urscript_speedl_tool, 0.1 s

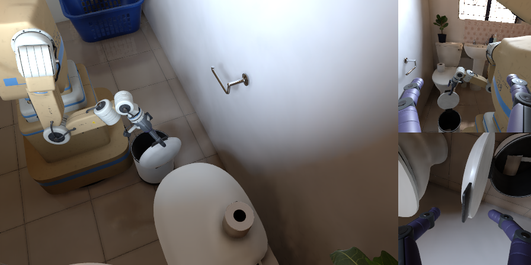R -145 1051 667, 44 89 -6, -51 31 81, 75, tips 0 -46 146, 0 45 147. L -411 612 1122, 31 7 -95, -94 -12 -31, 126, tips 0 75 146, 0 -74 147. Camera 1537, 2 83 55, 100 -2 0

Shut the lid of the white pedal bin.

speedl(in_tool([0.045, 0.048, 0.122, 0.00, 0.00, 0.00]), a=5) # right
rq_move(104) # right
set_thumb([0.000, 0.000, 0.000]) # right
set_index([0.000, 0.000, 0.000]) # right
speedl(in_tool([0.000, 0.000, 0.000, 0.00, 0.00, 0.00]), a=5) # left
rq_move(0) # left
set_thumb([0.000, 0.000, 0.000]) # left
set_index([0.000, 0.000, 0.000]) # left
